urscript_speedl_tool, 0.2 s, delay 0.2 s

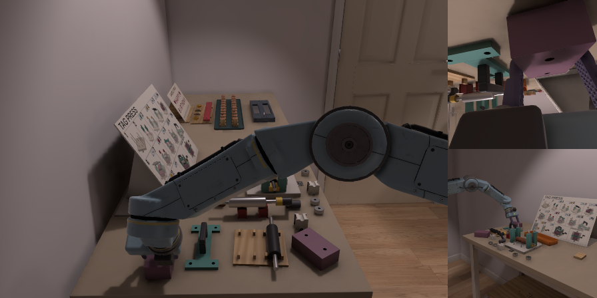R -124 495 563, 1 86 50, -100 0 2, 53. Base. Camera 529, -1 41 91, 100 3 0

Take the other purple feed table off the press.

speedl(in_tool([0.000, 0.000, 0.000, 0.00, 0.00, 0.00]), a=5)
rq_move(32)
set_base([0.000, 0.000, 0.00])
